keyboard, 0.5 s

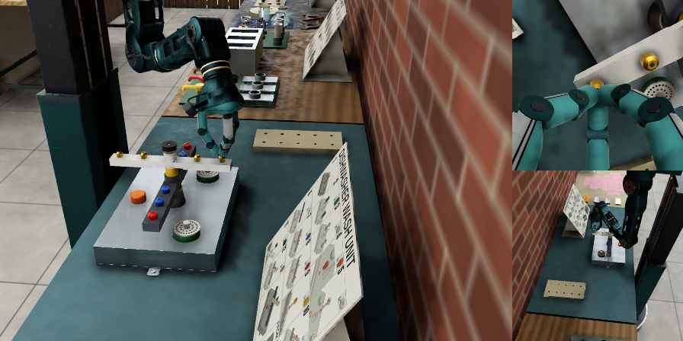R -76 509 1009, 0 100 0, -41 0 91, 1, tips 0 -8 153, 7 4 154, -8 5 153. Base. Camera 1504, 0 49 87, 100 0 0

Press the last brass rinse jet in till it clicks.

> f21 x1 thumb 0 6 -3 index -10 -5 -6 middle 8 -4 -5
